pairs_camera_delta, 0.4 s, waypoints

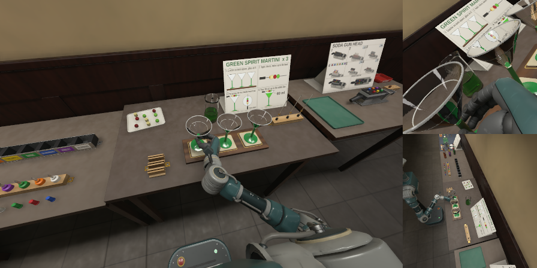R -6 16 630, -64 -35 69, 74 -51 43, 5, tips 14 32 124, 24 53 125, 6 52 124, -10 42 56, -22 42 50. Base. Head -13 49. Camera 1414, 0 -65 -76

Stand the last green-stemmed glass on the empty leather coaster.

position x=+4 y=+2 z=+6 rotation rx=-5.9 ry=+1.3 rz=-1.1 grip=-5 thumb thumb_x=+1 thumb_y=+10 thumb_z=-2 index index_x=-1 index_y=-5 index_z=-2 middle middle_x=+0 middle_y=-4 middle_z=-2 ring ring_x=+0 ring_y=+0 ring_z=+0 little little_x=+0 little_y=+0 little_z=+0 | base forward=+1 left=+0 turn_left=+0.0 | head pan=-1.0 tilt=-0.8
